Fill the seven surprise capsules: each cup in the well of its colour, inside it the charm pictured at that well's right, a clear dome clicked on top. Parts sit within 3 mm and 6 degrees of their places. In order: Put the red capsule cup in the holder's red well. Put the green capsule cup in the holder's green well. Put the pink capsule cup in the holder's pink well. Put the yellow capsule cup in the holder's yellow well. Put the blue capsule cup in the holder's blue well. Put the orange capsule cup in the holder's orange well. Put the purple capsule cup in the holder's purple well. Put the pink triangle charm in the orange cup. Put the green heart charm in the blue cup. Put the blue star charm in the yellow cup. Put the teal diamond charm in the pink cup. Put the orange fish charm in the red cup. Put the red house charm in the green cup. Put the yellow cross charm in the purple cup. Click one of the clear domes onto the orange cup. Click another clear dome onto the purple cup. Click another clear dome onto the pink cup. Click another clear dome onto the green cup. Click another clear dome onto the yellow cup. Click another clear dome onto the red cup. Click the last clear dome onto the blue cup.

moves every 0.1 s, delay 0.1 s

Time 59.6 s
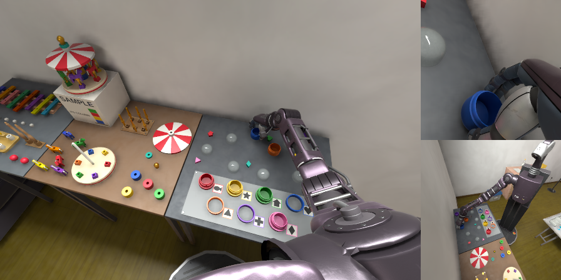C554 R547662376500600500456500590045t512509605i520568605m505566605r491534555l482533550e564609291 E480554

Rt500499500i500495500m501500500
Ri500498500
Rt500506500i500498500m500498500l500500499
Rt501514499i500496499m500494499r500500498l501500498
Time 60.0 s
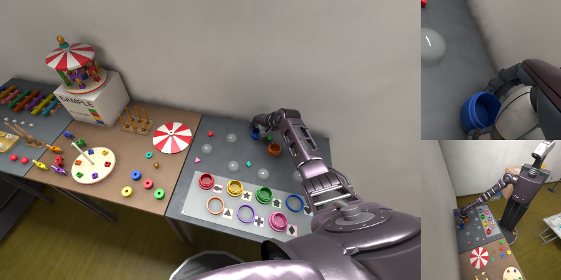C554 R547662376500600500456500590044t512509605i520565606m506565605r491534555l482533550e564609290 E480554

Rt501518498i499493499m499492498
Rt501515498m500493498r500500498l501501498
Rt501516498i499491499m500491498r500500498l501500498
Rr500500498
Rt501516497r500500498l500500498
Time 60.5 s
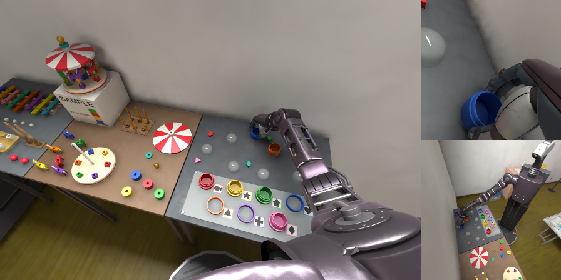C554 R547662376500600500456500590040t513511605i520564606m505564605r491534552l483533547e564609290 E480554

hold
Rr500500498l500500498
hold
Rr500501498l500501498
hold
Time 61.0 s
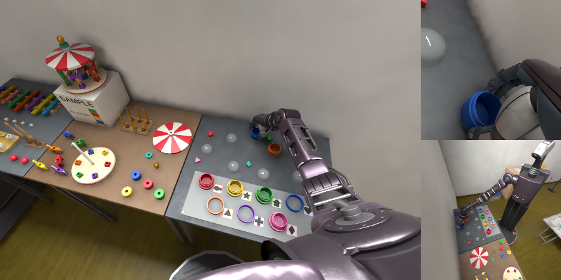C554 R547662376500600500456500590040t513511604i520564606m505564605r492534549l482533544e564609290 E480554

hold
R500486497r500501498l500501499
R502474492
R507471476500498500500
R512479460500497500500
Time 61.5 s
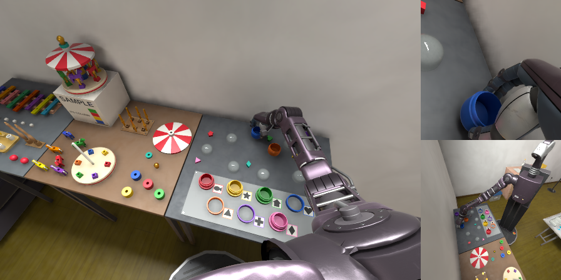C554 R547657375500600500456500590040t513511604i520564606m505564605r492535547l482535543e567609289 E480554

R515489448499496500500e531504454
R516495443499496500500
R517499442499496500500
R517500442500496500500
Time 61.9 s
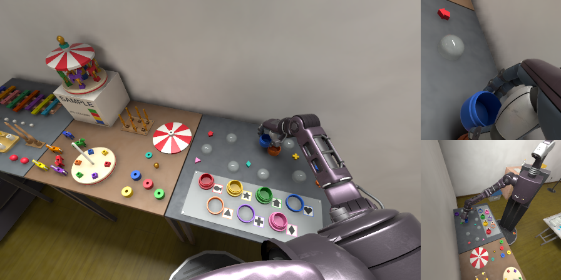C554 R552652358501600500453500588040t513511604i520564606m505564605r492536547l482535543e578610273 E480554

R518501442500496500500
R517500443499496500500
R517500443499496500500e515487447
R517500443499496500500e511485446
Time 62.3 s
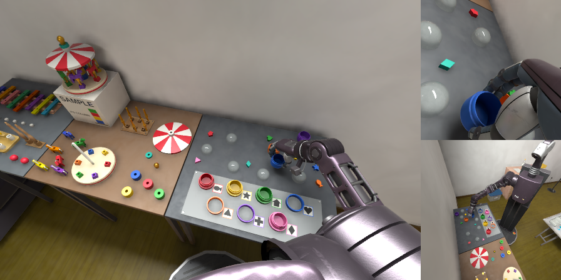C554 R559652336501600501448500585040t513511604i520564606m505564605r492536547l482535543e588606252 E480554

R516502444499496500500e507482447
R515502448499496500500e505479451
R513505454
R511506464500498500500
